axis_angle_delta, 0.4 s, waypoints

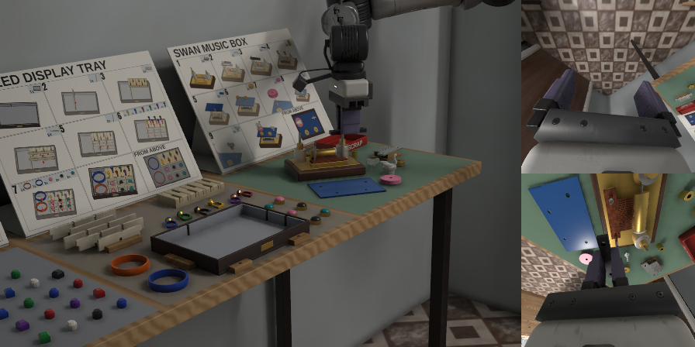R 454 -587 108, 1 -1 -100, -93 -37 0, 13. L 497 -48 232, 0 0 -100, 0 -100 0, 94. Base. Camera 1998 -544 479, -95 -14 -29, -14 99 -3

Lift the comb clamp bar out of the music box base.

right position: 0.4 11.0 -4.6; rotation: 0.63 0.54 -0.55 0.9; gripper: 0.0
left position: 0.0 0.0 0.0
